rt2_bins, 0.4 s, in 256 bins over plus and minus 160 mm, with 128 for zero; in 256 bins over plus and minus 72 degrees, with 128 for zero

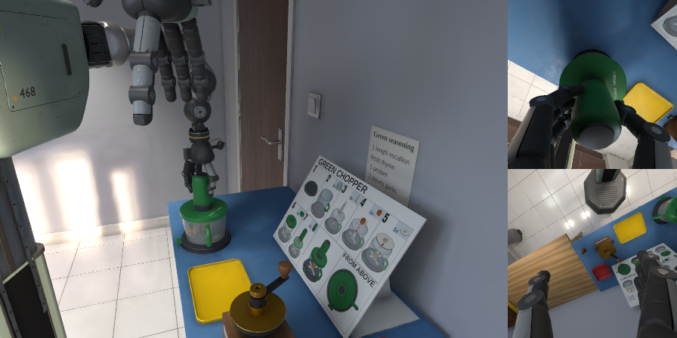R 441 -200 1380, 0 0 -100, 0 100 0, 126, tips 0 -75 145, 23 74 147, 0 74 147, -23 74 147. L 337 293 1040, 0 -3 -100, 79 -62 2, 54, tips 0 39 144, 23 -20 147, 0 -32 147, -23 -25 146. Base. Camera 584 -583 1436, -9 93 -35, 100 10 -1

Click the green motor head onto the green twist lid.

0 128 128 128 128 128 128 0 128 128 128 128 128 128 128 128 128 128 128 128 128 128 128 128 128 128 111 128 139 128 128 113 127 128 120 128 128 113 128 128 128 128
